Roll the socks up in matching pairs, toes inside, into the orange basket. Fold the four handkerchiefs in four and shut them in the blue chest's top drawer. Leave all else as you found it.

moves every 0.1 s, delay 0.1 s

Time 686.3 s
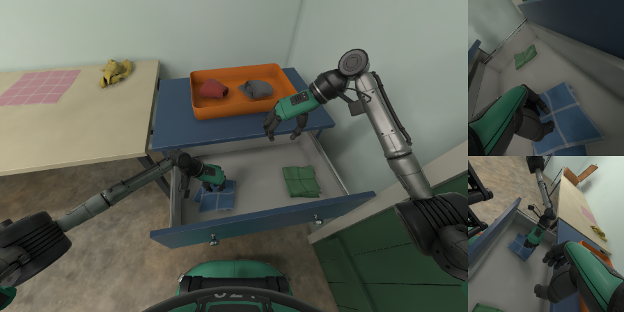C554 R540593336500600500400500499045t515517625i521577626m504577625r487578622l472579609e595579271 L486656324493600499401493489006t515468624i516438625m506457575r490460566l479461560e414584263 E500545

L500515500
L500509500
hold
L500500500
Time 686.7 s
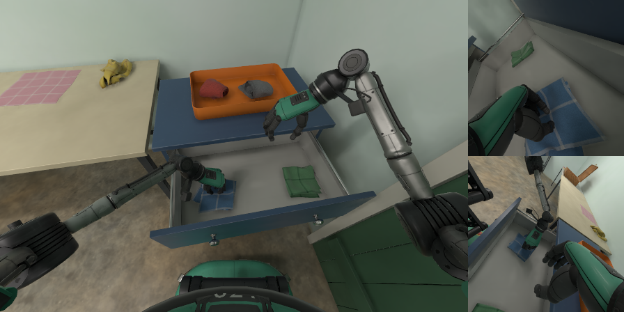C554 R540593336500600500400500499045t515517625i521577626m504577625r487578622l472579609e595579271 L486661324493600499401493489006t515469624i516439625m506457575r490460566l479461560e416586263 E500545

hold
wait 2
Li499498501
hold
L500501500
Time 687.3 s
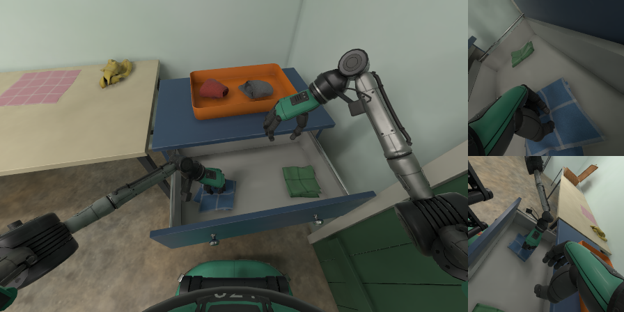C554 R540593336500600500400500499045t515517625i521577626m504577625r487578622l472579609e595579271 L486661324493600500401493489006t515469624i516439625m506457575r490460566l479461560e416586263 E500545

hold
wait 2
L500501495
L499501489i499497500
L499501485
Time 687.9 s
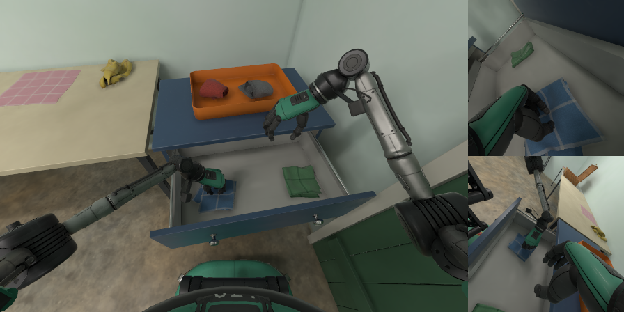C554 R540593336500600500400500499045t515517625i521577626m504577625r487578622l472579609e595579271 L486661323493600500401493489006t515469624i515438626m506457575r490460566l479461560e416586262 E500545

L499500484
L499500484
L499501485
L499501490
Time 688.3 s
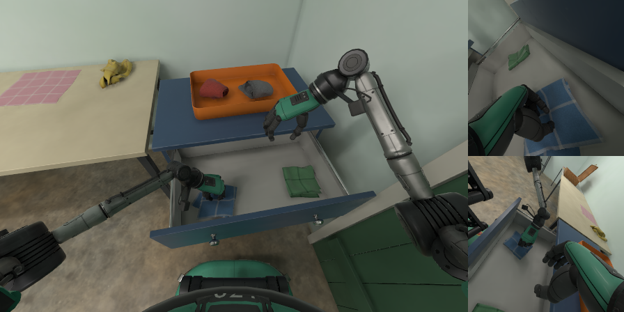C554 R540593336500600500400500499045t515517625i521577626m504577625r487578622l472579609e595579271 L486661317493600500401493489007t515469624i515437625m506457575r490460566l479461560e412586259 E500545

hold
Li499500500
hold
L500500499
L500495499
L500489499
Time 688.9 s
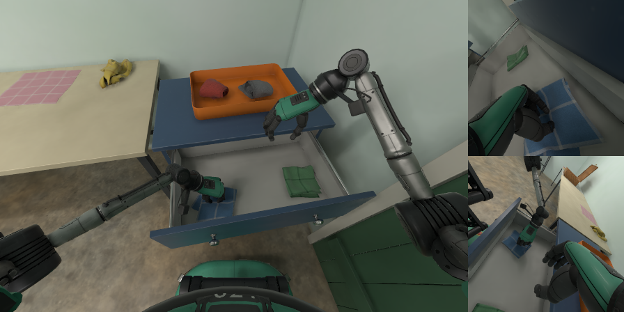C554 R540593336500600500400500499045t515517625i521577626m504577625r487578622l472579609e595579271 L486661315493600500401493489007t515469624i515437625m506457575r490460566l479461560e411586257 E500545

L500483501i500501500
L500482501
L500482500
L500482500
